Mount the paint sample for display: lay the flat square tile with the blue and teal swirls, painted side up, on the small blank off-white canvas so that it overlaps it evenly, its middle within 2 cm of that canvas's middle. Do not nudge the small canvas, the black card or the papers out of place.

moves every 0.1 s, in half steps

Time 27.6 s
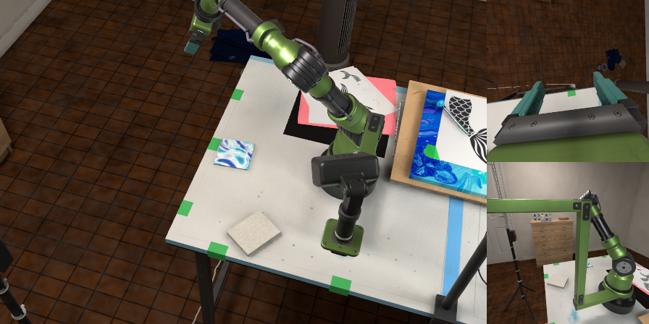C551 R467745559469586540520464591094e533701475

R500500500500500500493
R505510491494502502500
R513528477484506502480
R522550463471510505500
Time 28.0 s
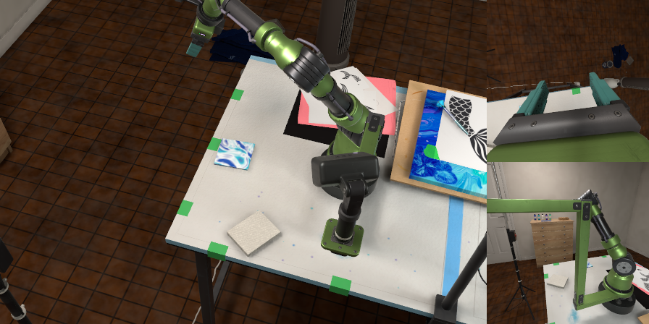C551 R469749556469589534523472593074e534700475

R531566448461514508480
R536576442455518510500
R536578436453518509486
R536578436453518509500
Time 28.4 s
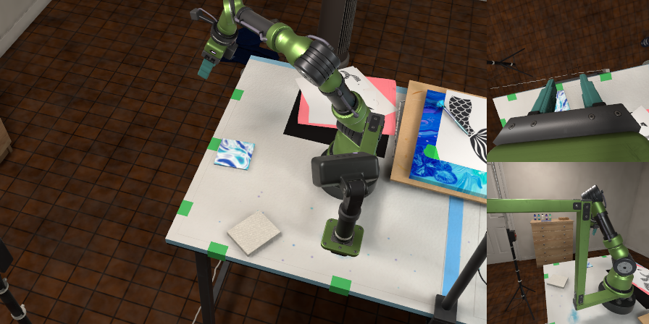C551 R476763545466593511534501594047e540697476

R536576436452516510486
R536576436452516510500
R535574437453518509486
R536574439453518509500
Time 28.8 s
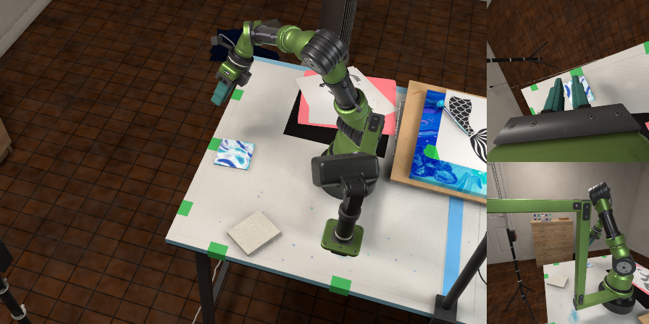C551 R484782530458589480546540580019e543694482

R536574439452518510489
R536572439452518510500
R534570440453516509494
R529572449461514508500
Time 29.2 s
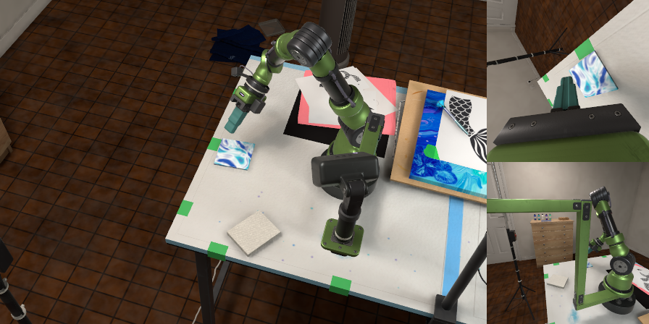C551 R491796518449576459551564557000e536696490

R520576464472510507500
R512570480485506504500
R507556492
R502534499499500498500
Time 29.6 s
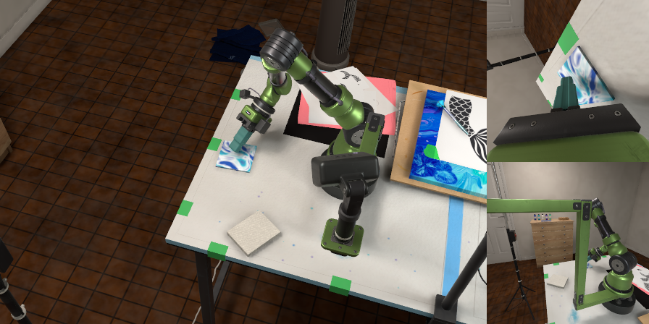C551 R495811513445568452551573545000e522706498

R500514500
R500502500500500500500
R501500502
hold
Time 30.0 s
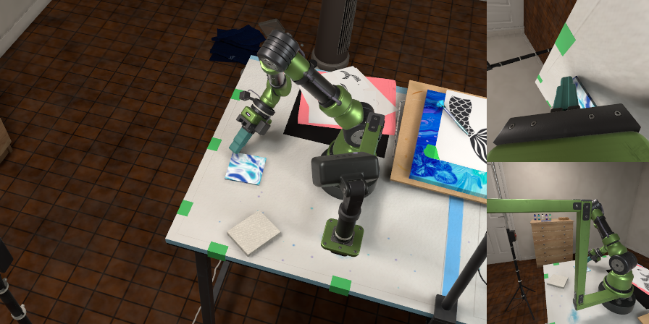C551 R494812513445568452551573545000e521708499

hold
R505496491502494499500
R513490477502488499500
R523490462502480499500
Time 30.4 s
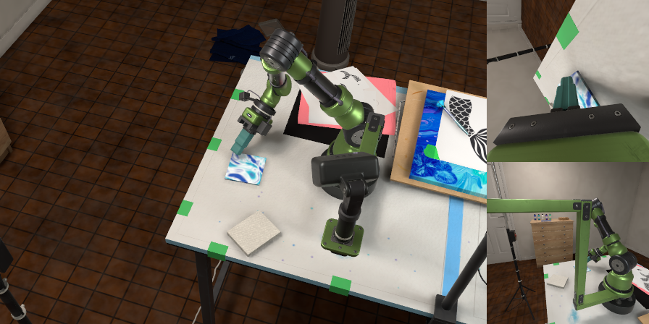C551 R496811510448569449549573548000e522706498

R532496447503472498500
R535504447503472498500e508492478
R528510458502478499500
R517510474500486497500
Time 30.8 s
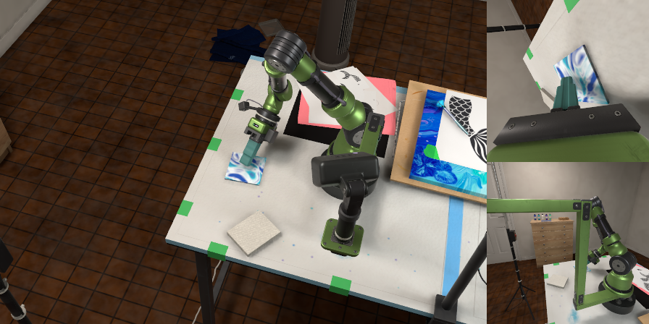C551 R503812500459571442540571558000e524704494

R507504489
hold
hold
R498512501
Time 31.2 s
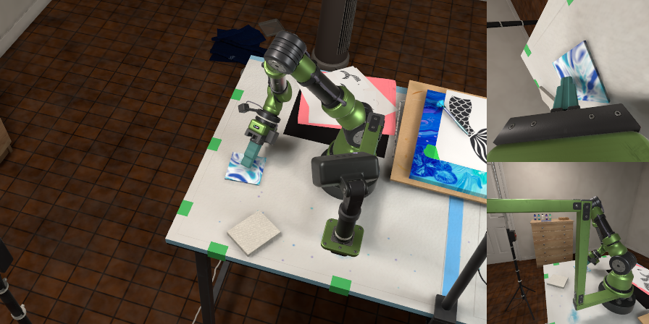C551 R503812499460571442540571558000e524704494

R497520500
R485514494
R473506488
R454508477500500500500
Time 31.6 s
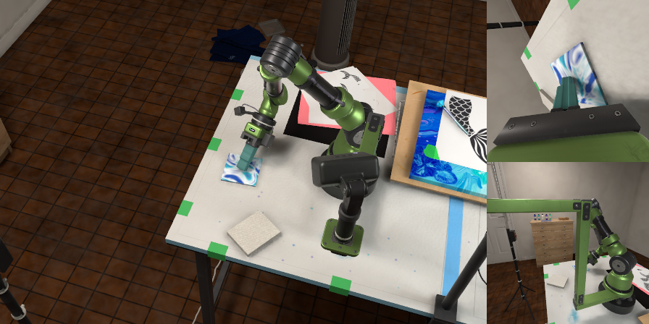C551 R500814498460570441540571558000e522706493

R441508470
R432508465
R428508463
R426508461
